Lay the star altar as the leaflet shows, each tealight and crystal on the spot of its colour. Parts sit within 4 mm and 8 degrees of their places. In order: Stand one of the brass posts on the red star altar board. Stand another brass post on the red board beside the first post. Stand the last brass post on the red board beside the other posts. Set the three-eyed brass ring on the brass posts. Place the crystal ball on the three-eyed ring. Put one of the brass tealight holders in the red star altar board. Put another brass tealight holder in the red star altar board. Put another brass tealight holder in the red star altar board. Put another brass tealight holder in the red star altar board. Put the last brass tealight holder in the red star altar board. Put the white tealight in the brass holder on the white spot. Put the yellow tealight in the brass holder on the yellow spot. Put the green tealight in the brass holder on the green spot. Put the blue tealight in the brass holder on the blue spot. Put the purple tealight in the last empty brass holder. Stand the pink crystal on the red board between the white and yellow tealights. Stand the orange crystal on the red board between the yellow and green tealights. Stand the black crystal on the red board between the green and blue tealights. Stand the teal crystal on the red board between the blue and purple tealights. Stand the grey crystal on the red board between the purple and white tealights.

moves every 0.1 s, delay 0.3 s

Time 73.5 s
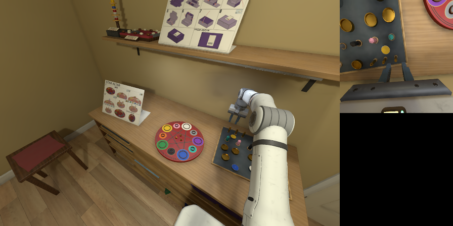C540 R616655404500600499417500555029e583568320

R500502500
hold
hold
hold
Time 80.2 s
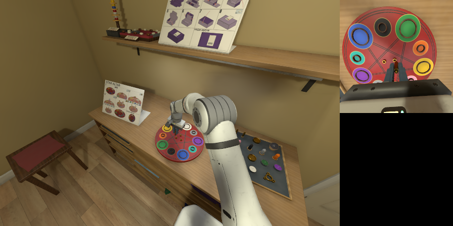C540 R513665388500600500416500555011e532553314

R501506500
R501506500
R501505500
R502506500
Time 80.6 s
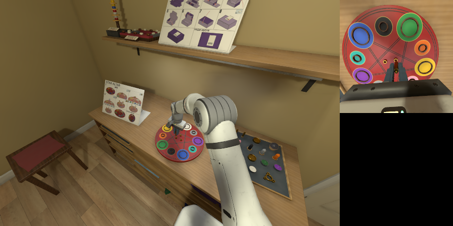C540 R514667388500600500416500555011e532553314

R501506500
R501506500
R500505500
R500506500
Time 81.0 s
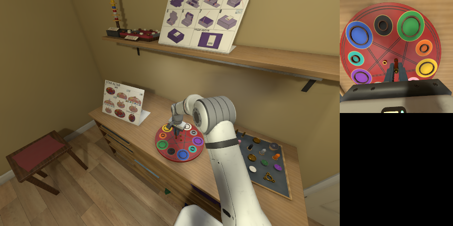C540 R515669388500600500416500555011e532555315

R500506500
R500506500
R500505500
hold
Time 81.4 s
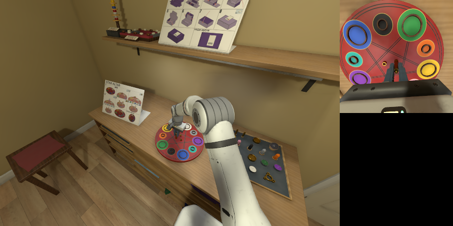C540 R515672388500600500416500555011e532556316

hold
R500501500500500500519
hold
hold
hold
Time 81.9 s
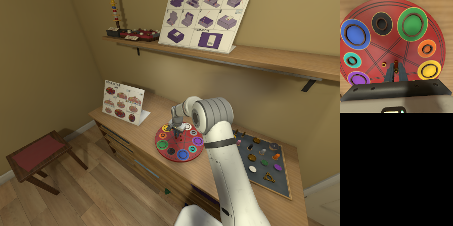C540 R515673388500600500416500555011e532557317

hold
hold
R500498499
R500494499
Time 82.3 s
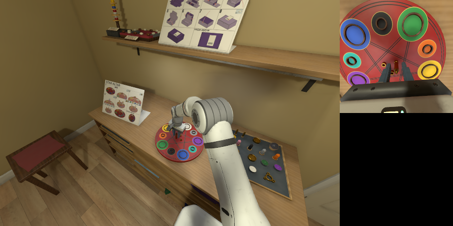C540 R515674388500600500416500555030e532557317

R500488500
R500479500
R505472500
R517468501
R532471503
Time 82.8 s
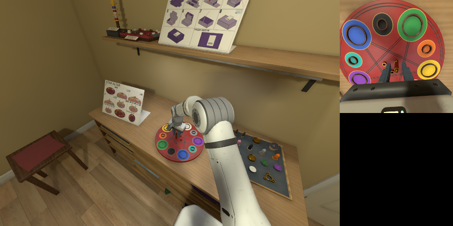C540 R515672388500600500416500555030e532556316

R546478504
R554485505
R559490505
R560493506
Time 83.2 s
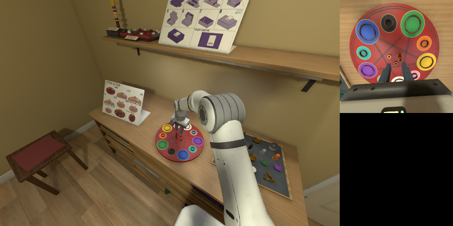C540 R521660389500600500416500555030e537550312

R560495505
R559496505
R559497506
R560498506
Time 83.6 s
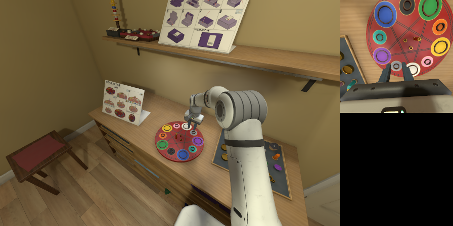C540 R543655391499600500416499555030e548547311

R560500505
R560500505
R559501505500500499500
R559502506
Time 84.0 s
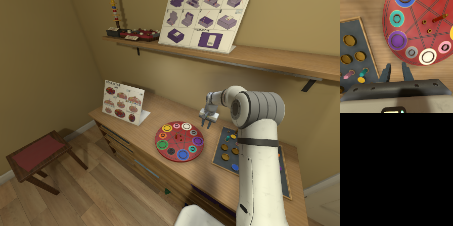C540 R567654393499600500416499555030e559549312

R559503506
R559504505
R559506505
R556507505
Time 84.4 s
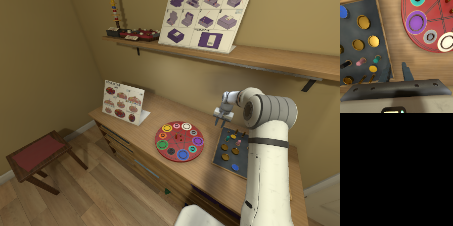C540 R591654395500600500416500555030e571553314

R551508505
R542510504
R531513503
R520514502
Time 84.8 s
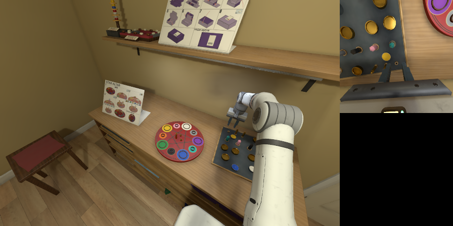C540 R614657397499600500416500555030e583562317

R509512501
R502509500
R499505500
hold
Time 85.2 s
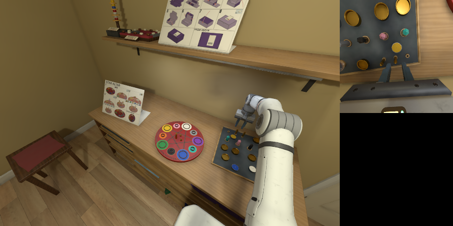C540 R628662399499600500416500555030e590571319

R500500500
hold
hold
hold
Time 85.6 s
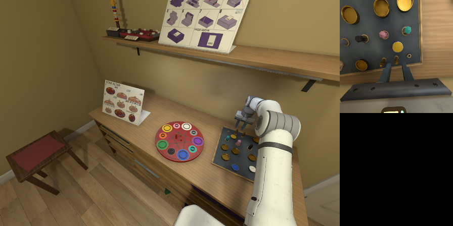C540 R629664399500600500416500555030e591573320

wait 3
R500503500
R499507500
R499514500
R500520500
R500522500
R500520500
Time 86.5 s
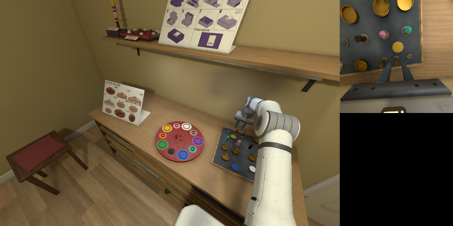C540 R629665399500600500416500555030e591573320

R500514500
R500509500
R500503500
hold
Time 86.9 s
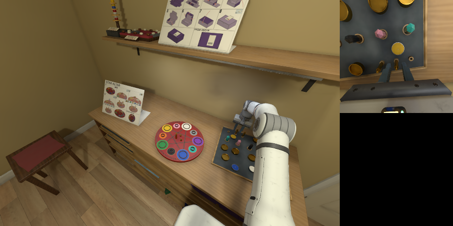C540 R628673399500600500416500555030e592577321

hold
hold
R500500500500500500470
hold
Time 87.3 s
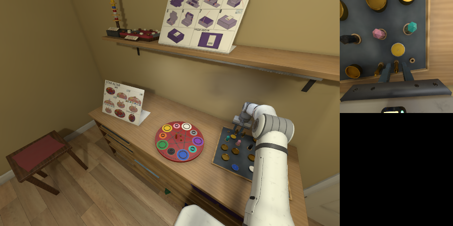C540 R628676399500600500416500555030e592578322

hold
hold
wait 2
R500499500
R500495500
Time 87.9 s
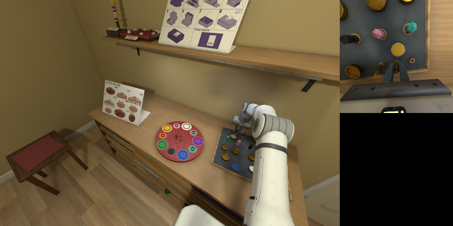C540 R628676399500600500416500555011e592578322

R500490500
R499481499
R495475499
R480474498
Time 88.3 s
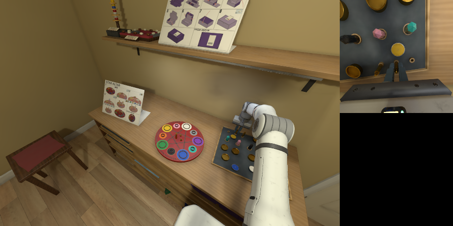C540 R628675399500600500416500555011e592578322

R463478498
R449483497
R444487497
R442490497
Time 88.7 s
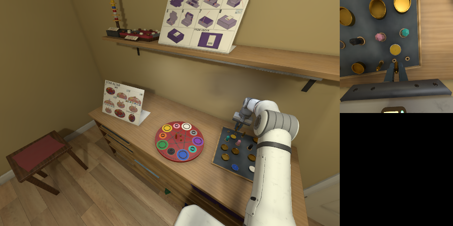C540 R623666398500600500416500555011e589572320

R441493497
R441495496
R441497496
R441497497
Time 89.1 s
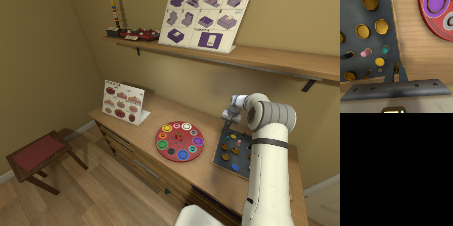C540 R602661397500600500416500555011e578561318

R440499497
R440500497
R440501496
R441501496
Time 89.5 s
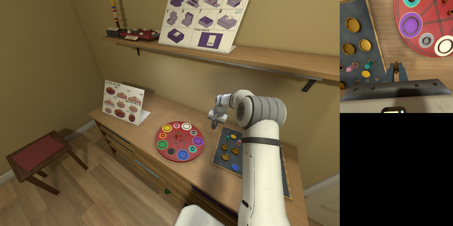C540 R578660396500600500416500555011e566555316

R441503496
R442505497500500501500
R443506497
R448507497
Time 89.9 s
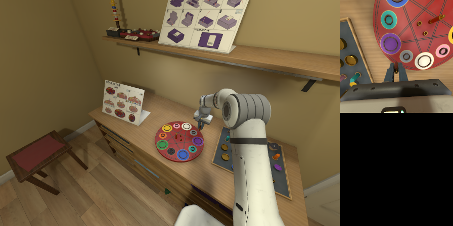C540 R554660395501600500416500555011e554552315

R454509497
R465511498
R475513499
R487512499
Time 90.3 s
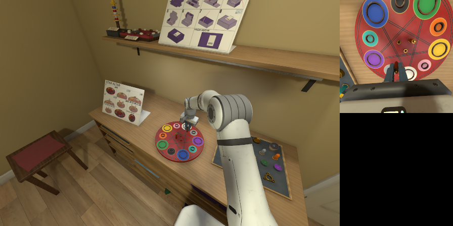C540 R532663394500600500416500555011e543553316

R495510500
R500505500
hold
hold
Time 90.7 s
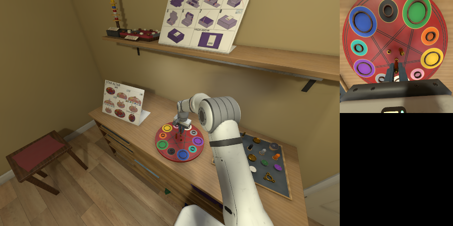C540 R523668393500600500416500555011e537556317

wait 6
R500500500
hold
R500501500
R500503500
R500505500
R500506500
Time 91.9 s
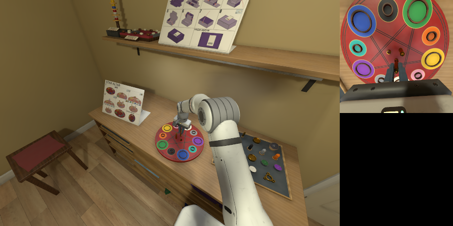C540 R523669393500600500416500555011e537557317

R500506500
R500505500
R500505500
R500505499
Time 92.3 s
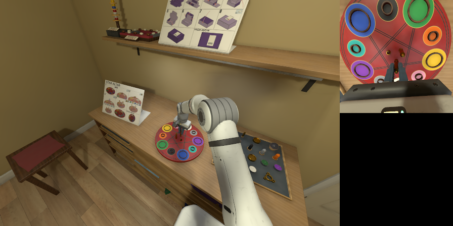C540 R523671393500600500416500555011e537558318

hold
hold
hold
R499501500500500500519
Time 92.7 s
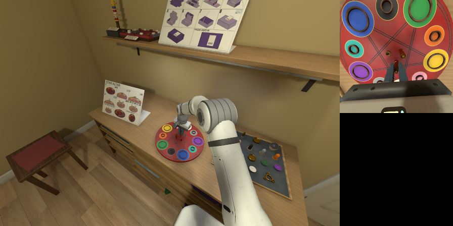C540 R523673393500600500416500555011e537559319

hold
hold
hold
hold
hold
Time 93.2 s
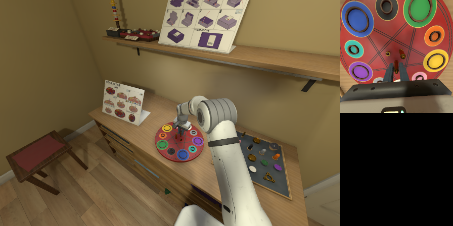C540 R523674393500600500416500555019e537559319

R500498500
R501494500
R501487500
R500478500
R505471499
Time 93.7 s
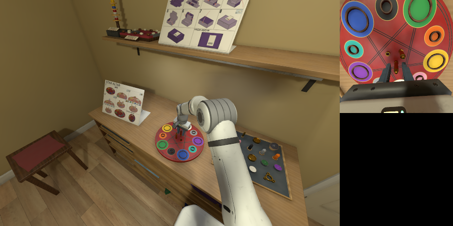C540 R523673393500600500416500555030e537559319

R517469499
R533471499
R548478500
R556486500
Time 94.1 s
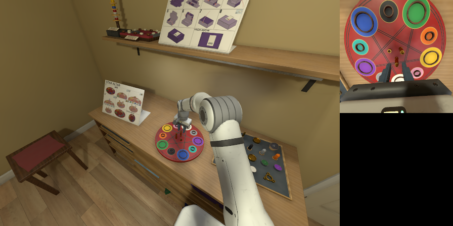C540 R525664393500600500416500555030e538555316

R560491500
R560493500
R561494500
R561495500
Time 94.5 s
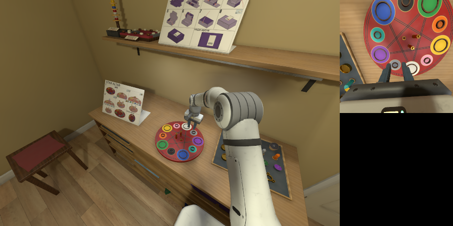C540 R543656393499600500416499555030e546549313

R561497500
R560498500500500499500
R560500500
R560501500
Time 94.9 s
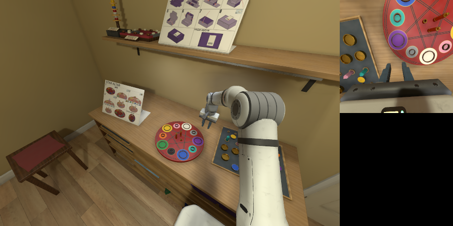C540 R568654393499600500416499555030e558548312

R561501499
R561501500
R560503499
R560505500
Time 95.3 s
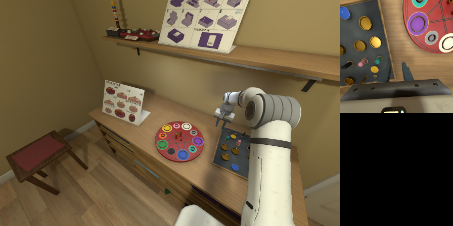C540 R592654393500600500416500555030e570551313

R560506500
R558507500
R552508500
R543510500
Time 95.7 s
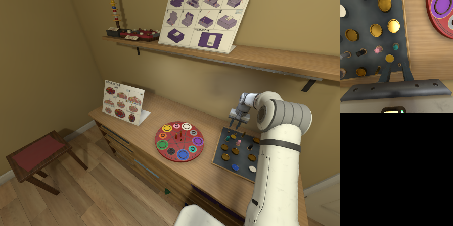C540 R616656393499600500416499555030e582557314

R532513500500500499500
R520514500
R509513500
R503509500
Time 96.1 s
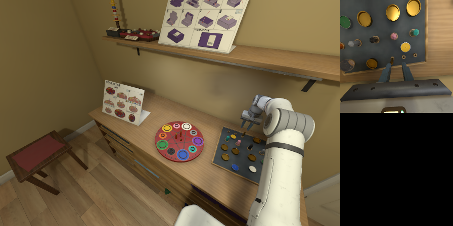C540 R636659393499600500416499555030e593567315

hold
R500501500
R499500500
hold
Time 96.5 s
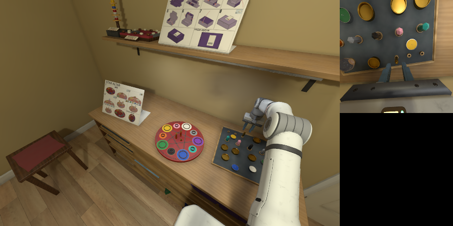C540 R640664393500600500416500555030e596572317

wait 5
R500503499
R500507499
R500514499
R500519500
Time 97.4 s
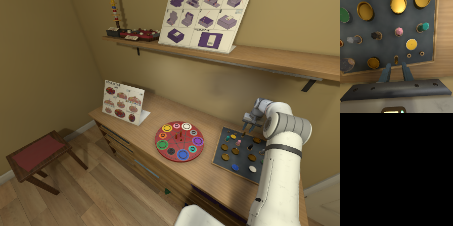C540 R639664393500600500416500555030e596572317

R500522500
R500520500
R500514500
R500509500
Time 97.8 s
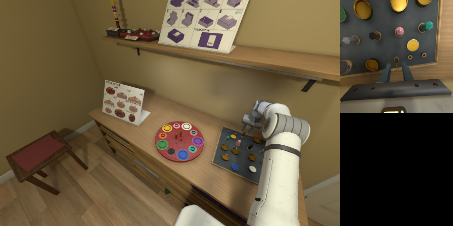C540 R639669393500600500416500555030e597574317

hold
hold
hold
hold
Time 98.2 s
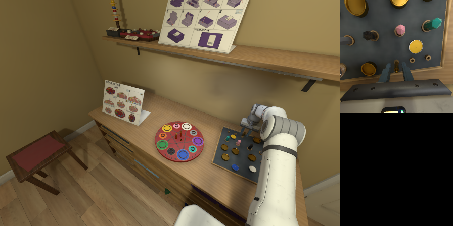C540 R639676393500600500416500555030e598578319

hold
R500500499500500500470
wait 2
R500499500
hold
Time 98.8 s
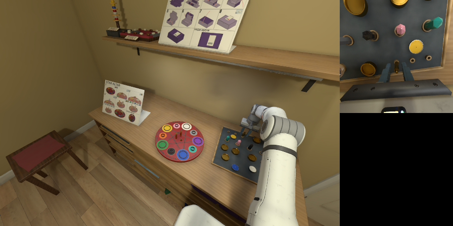C540 R640676393500600500416500555030e598578319

hold
R500497500
R499493500
R499485500
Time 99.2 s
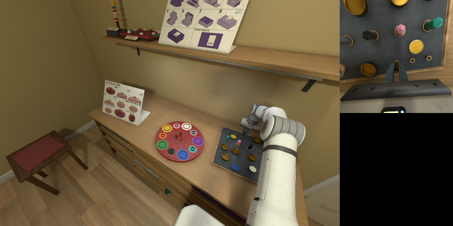C540 R640676393500600500416500555011e598578319

R500477500
R492471499
R476470497500499500500
R459474496500497500500
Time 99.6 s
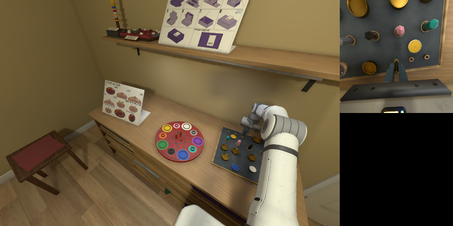C540 R639672393500600500416500555011e597576318

R448481496500495500500
R443487495500492500500
R440490495500489500500
R440492495499486500500
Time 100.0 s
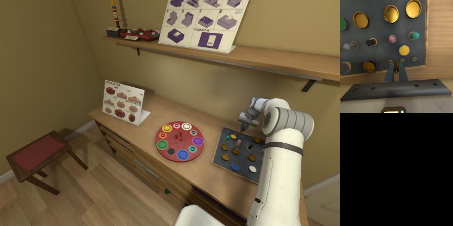C540 R629661392500600500415500553011e592566316

R440495495499484501500
R440497495500483501500
R440497495500482501500
R440498495500482500500
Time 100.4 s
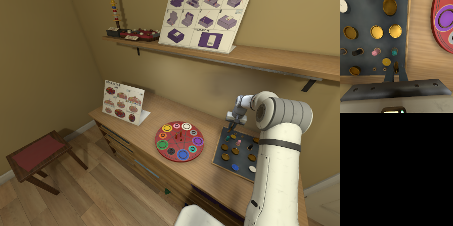C540 R605657390501600500408501538011e579554313

R440500495500481500500
R440501495500481500500
R440501495500481500500
R440503495500483500500
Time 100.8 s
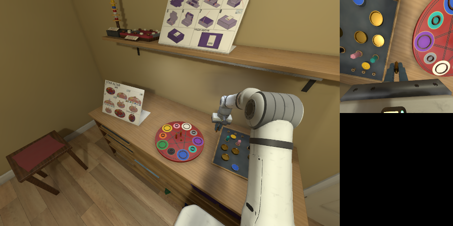C540 R581657388500600500401500514011e567548311

R440504495500484501500
R440506495500486501500
R441508495499488500500
R444510495499491500500
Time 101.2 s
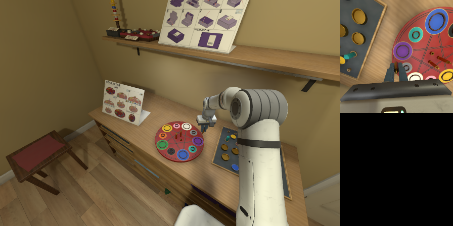C540 R557658386501600500401501489011e555545309

R450512496500494500500
R460514497500496501500
R471516497
R483516498
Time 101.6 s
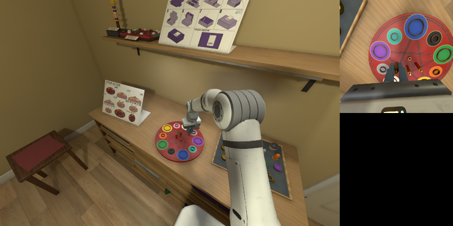C540 R534661384501600500404501473011e544546310

R493513499
R498508500
R500504500
hold
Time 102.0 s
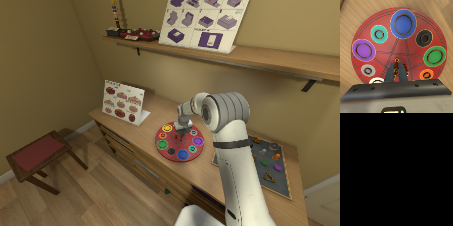C540 R524667383500600500404500471011e537549312

hold
hold
hold
hold
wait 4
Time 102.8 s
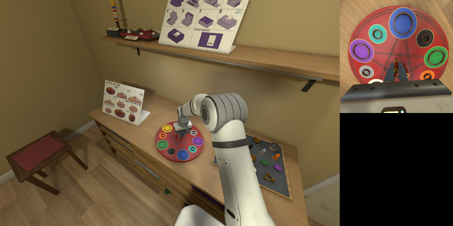C540 R523669383500600500404500471011e537551313

R500500500
R500501500
R500503500
R500504500
R500505500
R500506500
R500506500
R500506500
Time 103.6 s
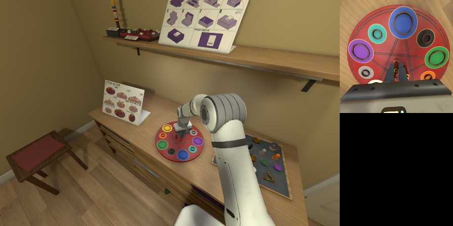C540 R523670383500600500404500471011e537551313

R500505500501500500500
R500503500
hold
hold
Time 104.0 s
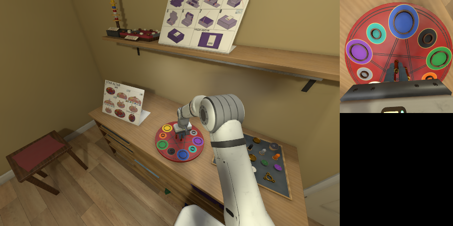C540 R523673383500600500404500471011e537552314

R500501500500500500540
R500501500500500500540
R500501500500500500540
R500500500500500500540
R500500500500500500540
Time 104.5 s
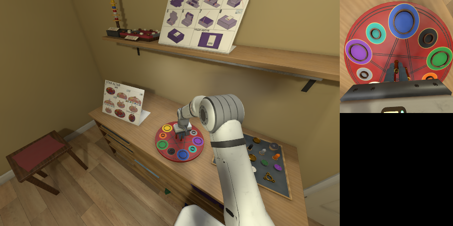C540 R523673383500600500404500471012e537552314

hold
R500500500
hold
hold
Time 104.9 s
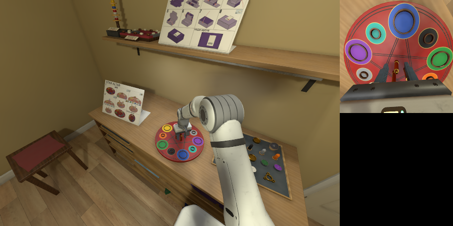C540 R523674383500600500404500471048e537553314

hold
R500498500
R500494500
R500488500
R500479499
